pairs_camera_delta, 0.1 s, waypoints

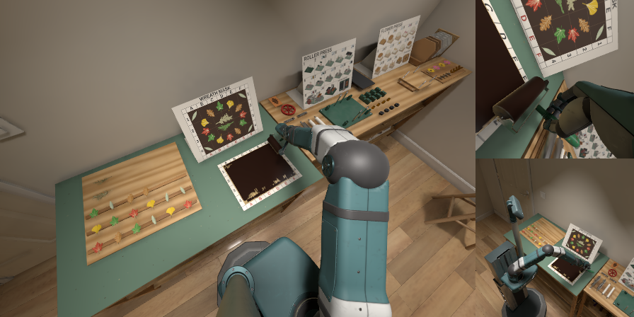R 248 -118 884, 43 21 88, -50 -75 43, 10, tips 16 33 124, 24 58 125, 7 58 125. Base. Head 58 60. Camera 788, 0 -50 -87

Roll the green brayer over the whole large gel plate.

position x=-78 y=+57 z=-8 rotation rx=-3.7 ry=-5.2 rz=+3.0 grip=-10 thumb thumb_x=+1 thumb_y=+23 thumb_z=-8 index index_x=-2 index_y=-11 index_z=-4 middle middle_x=-2 middle_y=-10 middle_z=-5 | base forward=+1 left=+0 turn_left=+0.0 | head pan=-0.9 tilt=-0.1
